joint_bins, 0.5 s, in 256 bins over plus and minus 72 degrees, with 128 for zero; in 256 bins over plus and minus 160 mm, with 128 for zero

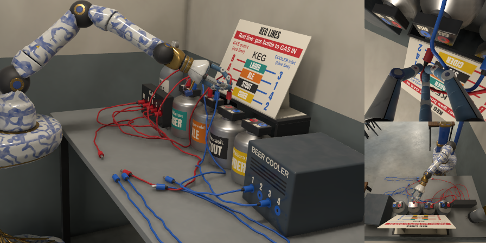R joints -3 42 -43 85 -55 -15 -9, 731 -339 1052, 80 -46 -39, 51 86 3, 3, tips 0 -14 148, 5 4 147, -6 5 147. Torso joints 466. Base. Camera -202 -1684 1478, 46 82 -33, 88 -47 6

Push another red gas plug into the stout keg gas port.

129 130 131 126 130 128 131 0 128 128 128 128 128 128 128 128 128 128 128 128 128
